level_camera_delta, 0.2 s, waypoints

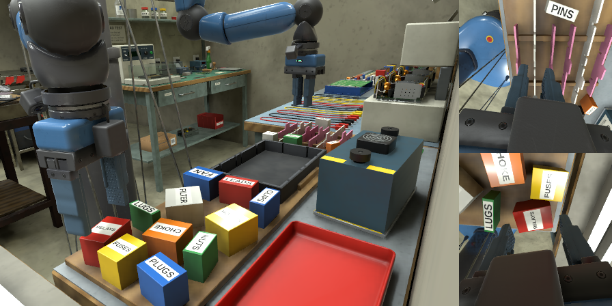R -170 199 357, 0 100 0, -31 0 -95, 64. L 195 169 872, 0 100 0, 71 0 -71, 22. Base. Camera 281, -1 34 94, 100 3 0

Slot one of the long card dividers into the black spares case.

R500500500500500501500 L500526504500481500500 B500500500
